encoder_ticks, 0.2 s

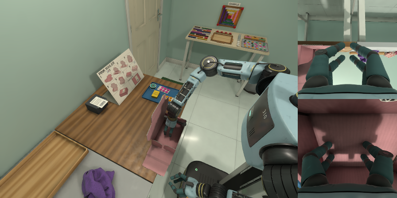R joints 81 18 -125 83 84 -52 -19, 438 -82 777, 0 0 -100, 0 100 0, 70, tips 19 -43 131, 19 43 131, -19 43 131, -19 -43 131. L joints -55 -1 -3 121 -15 -12 -76, 310 223 789, 82 1 -57, -1 100 0, 10, tips 19 14 131, 19 -13 131, -19 -13 131, -19 14 131. Torso joints 755. Base. Camera 343 461 1636, 29 -62 -72, -90 -43 0
2969,2250,631,2998,3004,1456,1828,70,19,-43,131,19,43,131,-19,43,131,-19,-43,131,1424,2040,2017,3428,1876,1915,1180,10,19,14,131,19,-13,131,-19,-13,131,-19,14,131,755,0,0,2048

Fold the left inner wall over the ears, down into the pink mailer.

2957,2246,628,2984,3002,1463,1825,67,19,-41,132,19,42,131,-19,42,131,-19,-39,131,1472,2046,2023,3354,1878,1942,1186,51,19,34,131,19,-35,131,-19,-34,131,-19,34,131,754,0,0,2048
